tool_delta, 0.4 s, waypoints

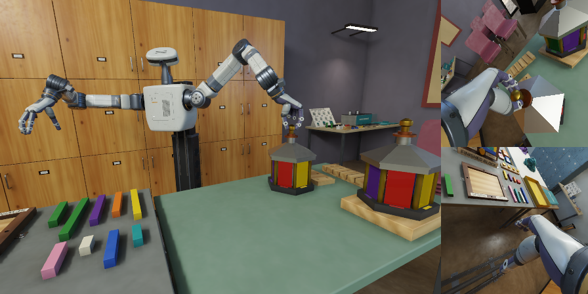R -765 85 889, 0 100 0, -35 0 -94, 96, tips 15 -12 123, 21 106 124, 4 106 125, -13 107 122, -28 104 102. L 290 107 856, -1 100 1, -99 -1 -12, 22, tips 16 -28 124, 24 -64 125, 6 -65 125, -10 -40 61, -21 -40 55. Base. Camera 368, -1 21 98, 100 4 0

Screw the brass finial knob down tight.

R500500500 L499500499501500597486t498481494i499509497m500510496r500499496l500500497 B500500500
